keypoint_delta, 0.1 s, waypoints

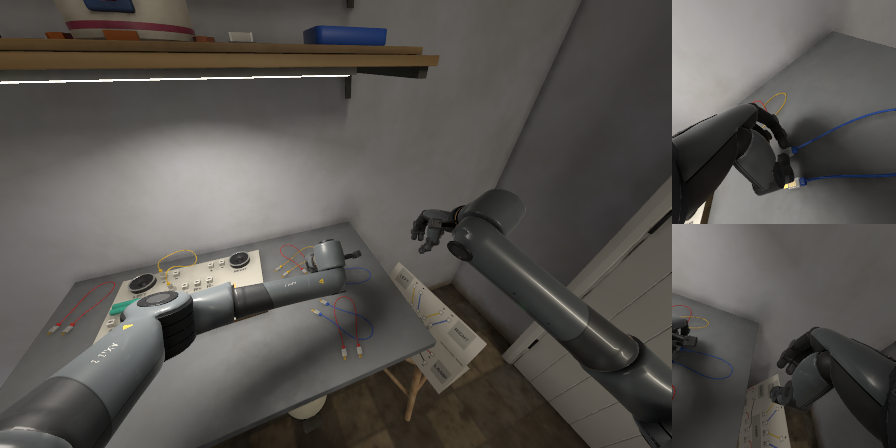R 224 389 453, -17 98 13, -1 -13 99, 29, tips 17 24 123, 26 69 125, 6 70 125, -13 40 66. L -52 595 519, 0 100 1, 47 1 -88, 0, tips 17 -33 107, 25 -55 109, 6 -44 66, -13 -41 59. Base. Head 0 36. Camera 1472, 0 59 81, 100 0 0

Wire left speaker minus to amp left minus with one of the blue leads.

R500500500498498505499500496t500500500i500500500m500500500r500500499 L500438490496500524503498517t501496498i500504498m500500500r500500500 B500500500 E502502
